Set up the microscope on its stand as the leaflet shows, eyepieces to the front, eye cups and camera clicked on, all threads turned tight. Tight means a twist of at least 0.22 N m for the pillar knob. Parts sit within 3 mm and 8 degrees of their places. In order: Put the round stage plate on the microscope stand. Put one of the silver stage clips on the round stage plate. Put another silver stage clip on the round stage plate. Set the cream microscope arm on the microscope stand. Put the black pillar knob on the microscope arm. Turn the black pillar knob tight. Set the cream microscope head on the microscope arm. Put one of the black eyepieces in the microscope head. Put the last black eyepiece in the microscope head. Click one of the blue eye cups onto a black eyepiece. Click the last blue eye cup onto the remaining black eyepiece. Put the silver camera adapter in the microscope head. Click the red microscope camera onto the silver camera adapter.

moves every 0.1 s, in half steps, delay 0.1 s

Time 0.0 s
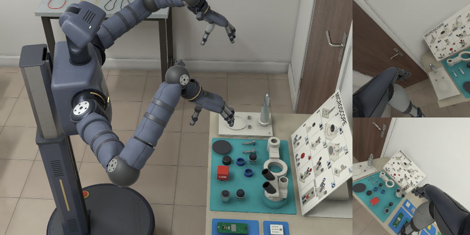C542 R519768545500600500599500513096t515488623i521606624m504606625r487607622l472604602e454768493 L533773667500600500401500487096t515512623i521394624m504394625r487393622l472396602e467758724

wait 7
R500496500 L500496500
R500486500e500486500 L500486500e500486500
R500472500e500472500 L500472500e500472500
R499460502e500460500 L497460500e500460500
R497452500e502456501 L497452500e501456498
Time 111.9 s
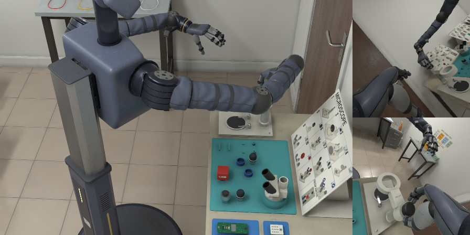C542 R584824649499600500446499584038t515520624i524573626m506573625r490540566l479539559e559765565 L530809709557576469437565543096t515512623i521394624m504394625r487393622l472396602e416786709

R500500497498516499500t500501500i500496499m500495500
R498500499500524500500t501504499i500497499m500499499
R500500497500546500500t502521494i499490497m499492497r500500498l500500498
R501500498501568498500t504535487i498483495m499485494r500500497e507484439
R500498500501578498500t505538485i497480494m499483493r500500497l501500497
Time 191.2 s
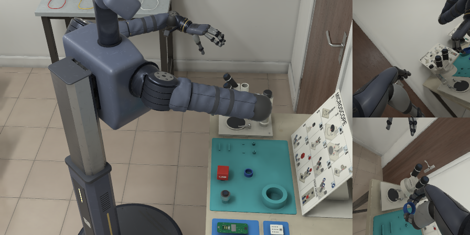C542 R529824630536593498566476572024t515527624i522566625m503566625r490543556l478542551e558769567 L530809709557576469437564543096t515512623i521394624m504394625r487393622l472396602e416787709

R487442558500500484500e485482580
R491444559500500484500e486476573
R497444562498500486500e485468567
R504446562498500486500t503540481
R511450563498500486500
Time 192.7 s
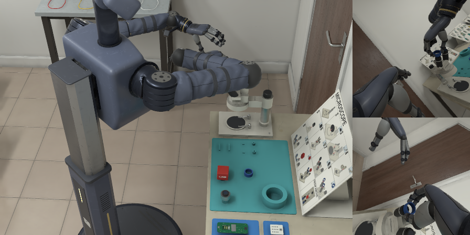C542 R538805660558581496558463572024t514527624i522566625m503566625r490543556l478542551e553757590 L530809709557576469437565543096t515512623i521394624m504394625r487393622l472396602e416787709

hold
hold
hold
R500502500t510540482i498479492
R503504500503500500500
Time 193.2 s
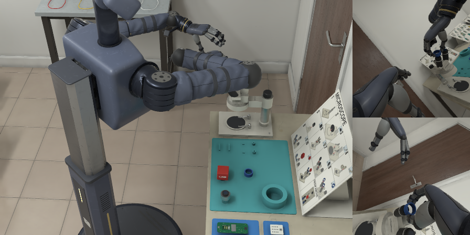C542 R538805660558581496558463572023t506527623i523564625m507567625r490543556l478542551e553758590 L530809709557576469437565543096t515512623i521394624m504394625r487393622l472396602e416787709

R504506501503498500500t513540482
R506506499503498500500
R506508499t514540482
R503508500
R503508500
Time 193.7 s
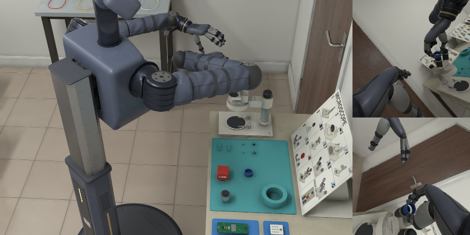C542 R539807660558581498557461572024t510526624i525564625m508567625r490543556l478542551e554759589 L530809709557576469437565543096t515512623i521394624m504394625r487393622l472396602e416787709

R506506499
R506506499t510541481i495479491
R506506499
R506508499
R504506501
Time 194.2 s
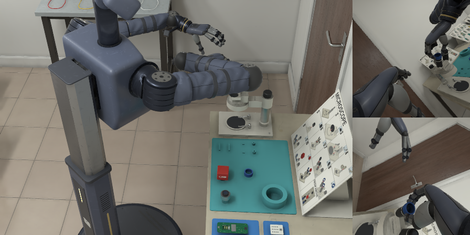C542 R540808660558581498557461572025t515526624i523565625m507566625r490543556l478542551e554759588 L530809709557576469437565543096t515512623i521394624m504394625r487393622l472396602e416787709

R503508500
R506510499
R508512499500500500500
R508514499
R508516499
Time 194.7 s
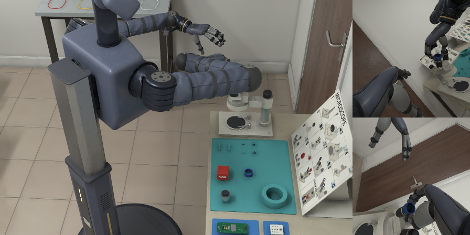C542 R541808660559581498557460572025t516526624i522565625m507566625r490543556l478542551e554759587 L529809709557576469437565543096t515512623i521394624m504394625r487393622l472396602e416787709

R511518499
R511520499
R512522497
R512524497t504541481i499478492
R504502501500500500500
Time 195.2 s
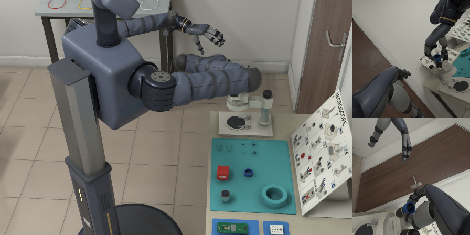C542 R541809660559581499557460572024t516526624i522566625m507566625r490543556l478542551e554760587 L529809709557576469437565543096t515512623i521394624m504394625r487393622l472396602e416787709

hold
hold
hold
hold
hold
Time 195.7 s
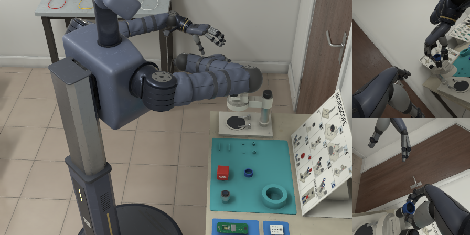C542 R541808660559581499557460572024t515526624i525565625m507566625r490543556l478542551e554760587 L529809709557576469437565543096t515512623i521394624m504394625r487393622l472396602e416787709

R502500501
hold
hold
Rt506541481
R500500500500500500500
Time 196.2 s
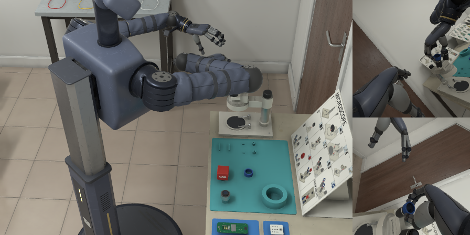C542 R541808660559581499557460572024t515526624i525565625m507566625r490543556l478542551e554760587 L530809709557576469437565543096t515512623i521394624m504394625r487393622l472396602e416787709

hold
hold
hold
Rt505536485i496482493m498482492
R502502501t502516496i498492498m499492497
R503504502t500499500i500501500m501500500
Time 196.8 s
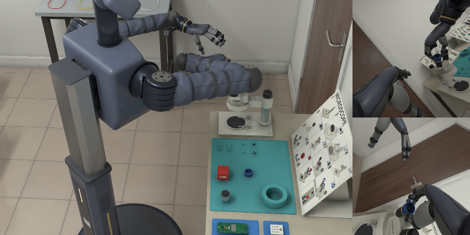C542 R541808660559581498557460572024t516526624i525565625m507566625r490543556l478542551e554760587 L530809709557576469437565543096t515512623i521394624m504394625r487393622l472396602e416787709

Rt500498500i500502500m501502500
R503506500t500498500i500503500m501503500
Rt500497500i500504500m500504500
Rt500491500i500509500m499510500r500498503l500499503
Ri499509500m499511500r500497504
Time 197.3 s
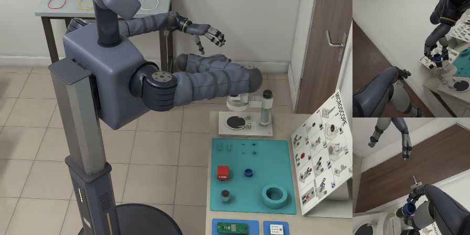C542 R541809661559581498557460572033t515521624i525570626m508571625r490543556l478542551e554760587 L530809709557576469437565543096t515512623i521394624m504394625r487393622l472396602e416787709

Rt500495500m499506500r500498506l501498506
Rt500499500l500499503
Rt500501500i499501500l500500503
Rm500499500r500500502l500500502
Rr500500502
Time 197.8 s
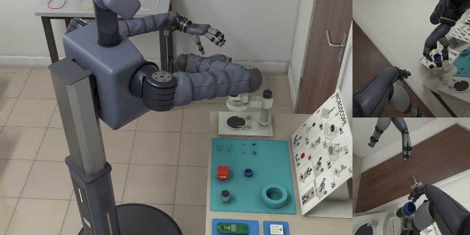C542 R541809661559581498557460572047t515516624i524578626m507578625r490540563l478540558e554760587 L530809709557576469437565543096t515512623i521394624m504394625r487393622l472396602e416787709

Rr500500502
R498498499r500500502l501500501
R492486501
R482474501
R478464498501500508500l500499501
R481460492501500518500
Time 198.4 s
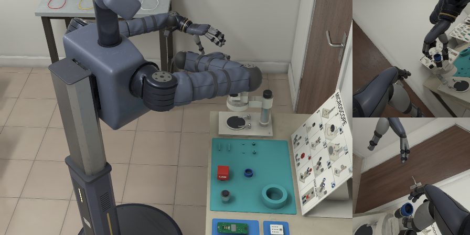C542 R538805660557582499558461572047t515516624i524578626m507578625r490540566l479539559e554759588 L530809709557576469437565543096t515512623i521394624m504394625r487393622l472396602e416787709

R500468464500500526500e524484450
R523484429499500527500e536484409
R539508409500500526500e539492377
R547528405501500524500
R549542409500500523500
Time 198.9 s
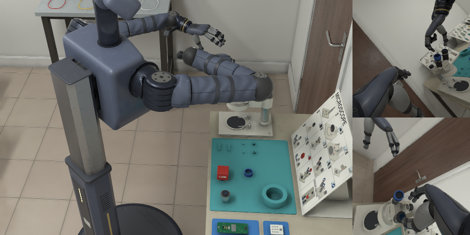C542 R542802646539592499564473572047t515516624i524578626m507578625r490540566l478539560e560756571 L530809709557576469437565543096t515512623i521394624m504394625r487393622l472396602e416787709

R546548414499500520500
R542554416499500517500e491502370
R542556416499500517500e481494375
R539558416499500517500e474492382
R536562413500500516500e466492389
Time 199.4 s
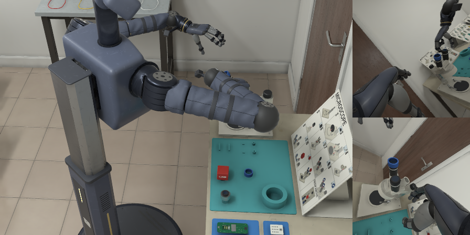C542 R553816623522598499568485572047t515516624i524578626m507578625r490540566l478539560e559757535 L530809709557576469437565543096t515512623i521394624m504394625r487393622l472396602e416787709

R532564415502500514500e463488399
R527566417502500514500
R525568417500500513500
R522568418500500513500
R516570418500502513500
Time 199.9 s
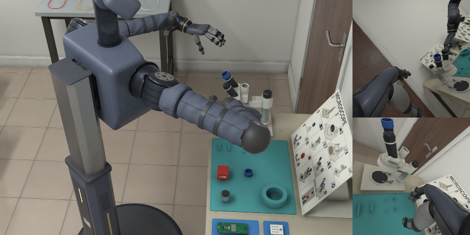C542 R560836598508600500569495572047t515516624i524578626m507578625r490540566l478539560e547754507 L530809709557576469437565543096t515512623i521394624m504394625r487393622l472396602e416787709

R511570422500502510500
R505566430499500507500
R502558440499500507500
R500550454501500506500
R499542469500500503500
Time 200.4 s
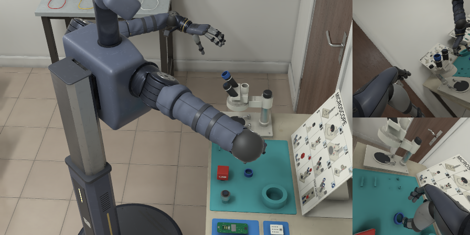C542 R561852581501600500570500571047t515516624i524578626m507578625r490540566l478539560e542753500 L530809709557576469437565543096t515512623i521394624m504394625r487393622l472396602e416787709

R497526485
R498510496
hold
hold
hold
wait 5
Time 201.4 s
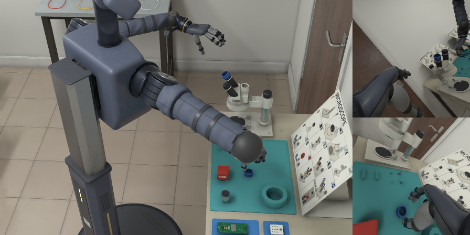C542 R561856579500600500570500571047t515516624i524578626m507578625r490540566l478539560e542754501 L530809709557576469437565543096t515512623i521394624m504394625r487393622l472396602e416787709

hold
R497516500
R496534499502500501500
R497542500
R500542500
R500536500
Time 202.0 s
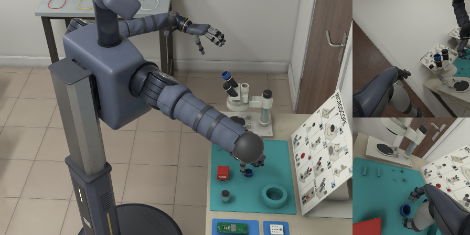C542 R560863579500600501570500572047t515516624i524578626m507578625r490540566l478539560e543757503 L530809709557576469437565543096t515512623i521394624m504394625r487393622l472396602e416787709

R498526499
R498512499
hold
R500500500
hold
Rt500504500i500496500m500496500
Rt500505500i500495500m500495500
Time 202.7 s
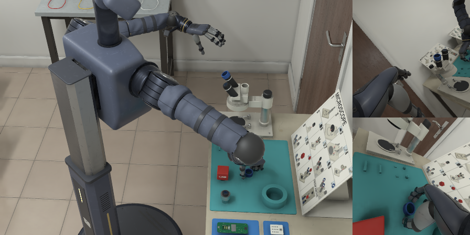C542 R560867579500600501570500571047t515516624i524578626m507578625r490540566l478539560e545761505 L530809709557576469437565543096t515512623i521394624m504394625r487393622l472396602e416787709

Rt500505500i500495500m500495500
Rt500504500i500495500m500495500
Rt500504500i500495500m500495500
Rt500504500i500495500m500495500
Rt500505500i500495500m500495500
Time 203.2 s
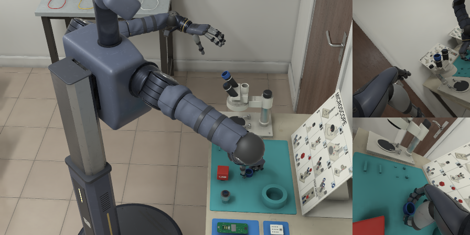C542 R560867579500600501570500572033t515522625i524570626m507570625r490540566l478539560e545761505 L530809709557576469437565543096t515512623i521394624m504394625r487393622l472396602e416787709

Rt500505500i500494500m500495500
Rt500500499i500494500m499500500
Rt501517496i499493498m499493497r500500499l501500499
Rt503533488i498487494m499485493r500500497l501500497
Rt504539484i497484493m499483492
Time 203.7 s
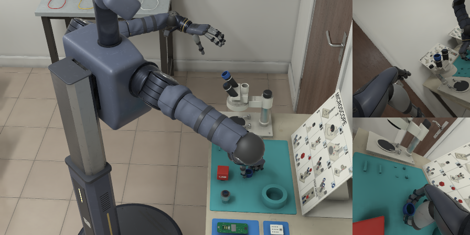C542 R560867579500600501570500571027t515523624i524564626m506567625r490540566l479539559e545761505 L530809709557576469437565543096t515512623i521394624m504394625r487393622l472396602e416787709

Rt504537485i497483493m500482492r500500497l501500497
Rt504537485i497481494m500481492r500500497l501501497
Rt504537484i498480493
Rt504538483r500500497l500500498
Rt504539483m499480491l500500498
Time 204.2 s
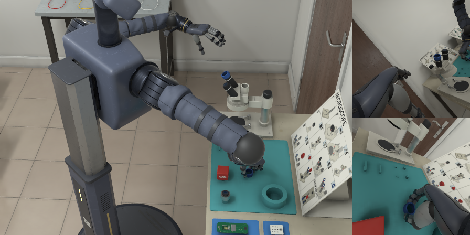C542 R560867579500600501570500571025t515526624i524565625m506567625r490540561l479540554e545761505 L530809709557576469437565543096t515512623i521394624m504394625r487393622l472396602e416787709

R500496500t505540482i496480492r500501497l500500498
R500474503m499479490l500501498
R501450508t505541481i496479492
R504432521498500499500
R504428531r500501499l500501499
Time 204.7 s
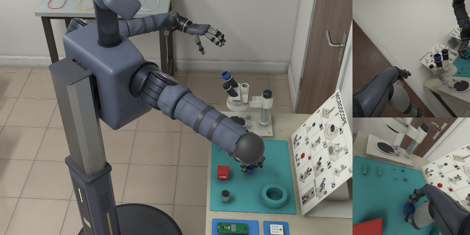C542 R560860580500600500570500571024t515526624i523565625m506567625r490541557l479540552e543756503 L530809709557576469437565543096t515512623i521394624m504394625r487393622l472396602e416787709

R503428541500500497500
R501430547499500494500
R496432550499500492500r499501499l500501500e513490513
R492434552499500492500
R491436554499500492500
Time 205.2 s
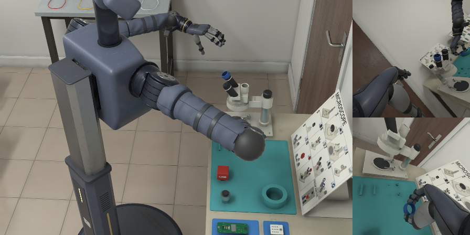C542 R561843590504600500570498571024t515526624i523565625m506567625r490542556l478541551e544754503 L530809709557576469437565543096t515512623i521394624m504394625r487393622l472396602e416787709

R486440556499500489500
R482442558498500486500
R477444558498500486500
R476444560500500484500
R474446559498500483500
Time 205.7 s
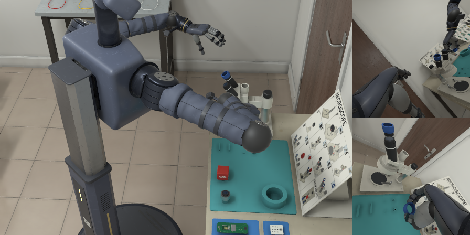C542 R558827605515599498569491571024t515526624i523565625m506567625r490542556l478542551e551755513 L530809709557576469437564543096t515512623i521394624m504394625r487393622l472396602e416787709

R471448559496500482500e534510583
R467450561498500480500e533506597
R463452560499500479500e526510605
R460454560497500478500e522510614
R459458562497500478500e514510621
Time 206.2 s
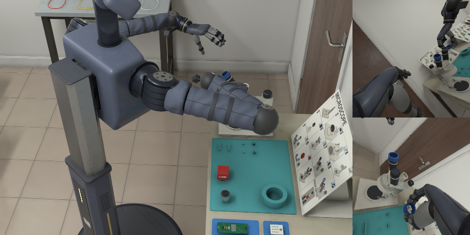C542 R550813621531595497567480572024t515526624i523565625m506567625r490542556l478542551e559758535 L530809709557576469437564543096t515512623i521394624m504394625r487393622l472396602e416787709

R457460560497500478500e503508625
R454464561497502478500e495504629
R453468562496502479500
R455480564496500479500
R461494559496500482500e474476610
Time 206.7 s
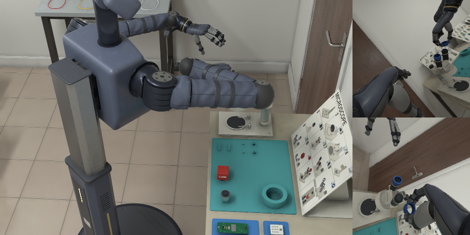C542 R538802639551586493562469572024t515526624i523565625m506567625r490542556l478542551e559760574 L530809709557576469437564543096t515512623i521394624m504394625r487393622l472396602e416787709

R484514536498500486500e481468572
R506524515e493484525
R512522502500500497500
hold
hold
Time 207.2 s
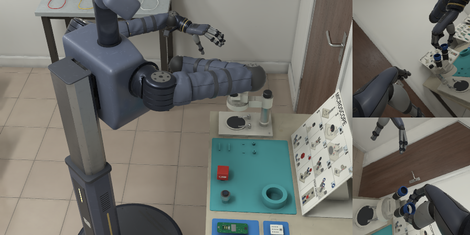C542 R537805645559581492559464572024t515526624i523565625m506567625r490542556l478542551e556756584 L530809709557576469437565543096t515512623i521394624m504394625r487393622l472396602e416787709

hold
hold
hold
hold
hold
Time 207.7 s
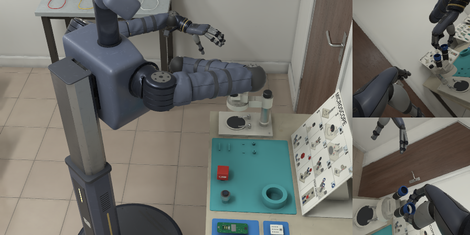C542 R537805646559581492559464572024t515526624i523565625m506567625r490542556l478542551e556756584 L530809709557576469437565543096t515512623i521394624m504394625r487393622l472396602e416787709

hold
R500502500
R503504500502500501500
R507508498
R507508498
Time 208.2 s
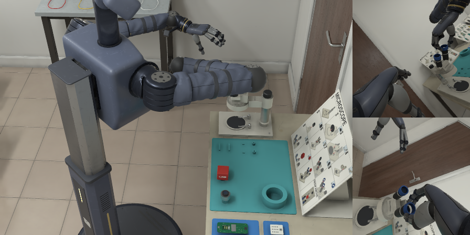C542 R537806646558581493559464572024t515526624i523565625m506567625r490542556l478542551e556757583 L530809709557576469437565543096t515512623i521394624m504394625r487393622l472396602e416787709

R506508499
R506506499
R506506499
R504506498
R504506498
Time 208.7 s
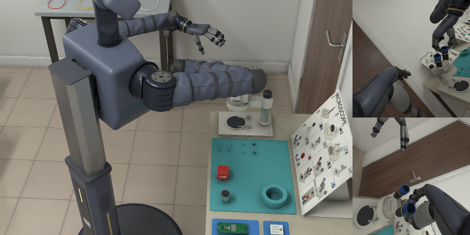C542 R539808645558581493559464572024t515526624i523565625m506567625r490542556l478542551e557757582 L529809709557576469437565543096t515512623i521394624m504394625r487393622l472396602e416787709

R503506500
R503506500
R506508499
R508510499
R508512499
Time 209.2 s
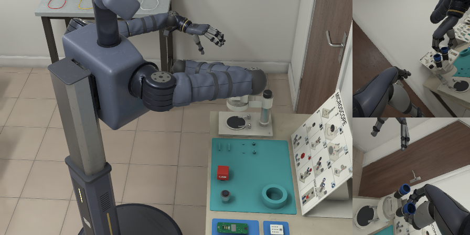C542 R539808645558581493559464572024t515526624i523565625m506567625r490542556l478542551e557758581 L529809709557576469437565543096t515512623i521394624m504394625r487393622l472396602e416787709

R511514499
R511516499
R514518498
R514520498
R515522497
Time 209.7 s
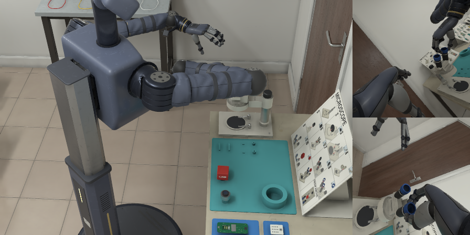C542 R539809645559581494559463572024t515526624i523565625m506566625r490542556l478542551e557758581 L529809709557576469437565543096t515512623i521394624m504394625r487393622l472396602e416787709

R506502499
hold
R504504501500500500500
hold
hold
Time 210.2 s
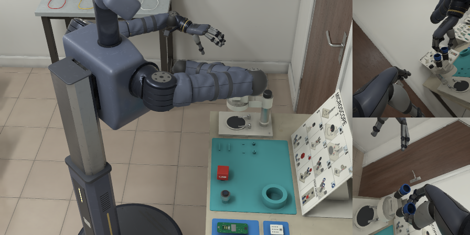C542 R539809645559581493559463572024t515526624i523565625m506566625r490542556l478542551e557758581 L529809709557576469437565543096t515512623i521394624m504394625r487393622l472396602e416787709

hold
R502500501
hold
hold
hold
R503502500t503529490i499486496m499486495
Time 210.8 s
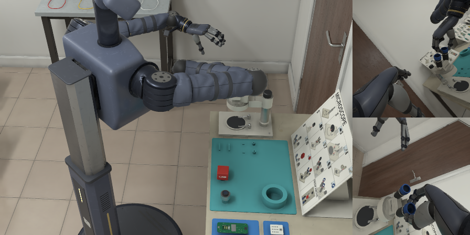C542 R539809645558581493559464572024t515526624i523565625m506566625r490542556l478542551e557758581 L530809709557576469437565543096t515512623i521394624m504394625r487393622l472396602e416787709

R501504498t500507498i500497499m500497499
R502506497t500499500i500501500m500501500
Rt500498500i499502500m501502500
Rt500497500i499503500m500503500
Rt500495500i500505500m500505500r500500501l500500501
Rt500489500i500513500m500512500r500500503l501498503
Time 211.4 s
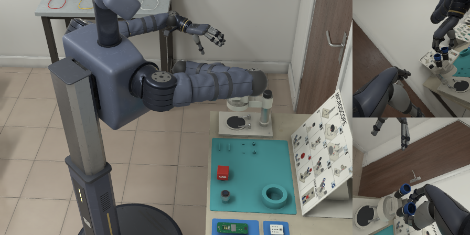C542 R539809645559581493559464572030t515523624i522568625m506569625r490542556l478542551e557759581 L530809709557576469437565543096t515512623i521394624m504394625r487393622l472396602e416787709

Rt500492500i501510500m500508500r500499503l501497504
Rt500496500r500498507l500499504
Rl500500502
Rr500500504l500500502
Rr500500502
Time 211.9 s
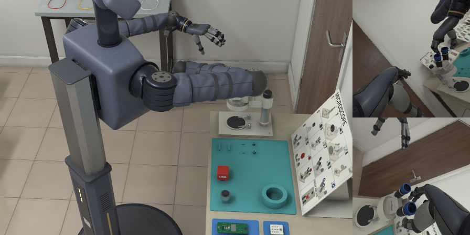C542 R540809645558581493559464572050t514514624i523579625m506579625r490540564l478540556e557759580 L530809709557576469437565543096t515512623i521394624m504394625r487393622l472396602e416787709

R500498500r500500502l501500502
hold
R496494502l500500502
R489484501l500500501
R482474501498498503500
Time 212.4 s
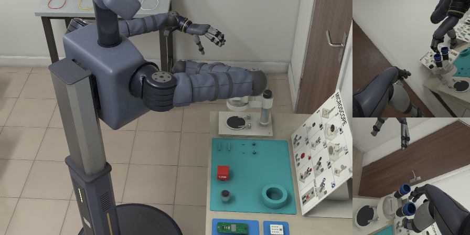C542 R539808645558581493559464572050t514514624i523579625m506579625r490540566l478540558e557758581 L530809709557576469437565543096t515512623i521394624m504394625r487393622l472396602e416787709

R486474499497490513500l501499501
R500476490495482522500
R525476469496478528500
R543476450497478526500e529458364
R551484439497482523500e517462353
